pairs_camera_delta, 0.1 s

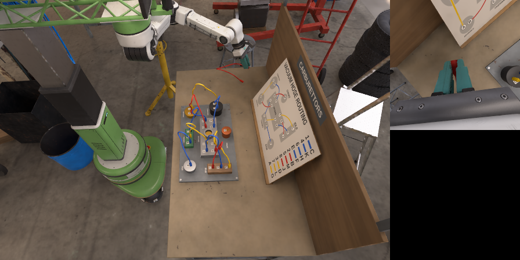R 293 -366 1268, 45 66 61, -51 75 -43, 12. Base. Camera 1125, -7 -55 -84

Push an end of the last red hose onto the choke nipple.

position x=-9 y=-14 z=-35 rotation rx=+3.1 ry=+1.7 rz=+7.7 grip=-12
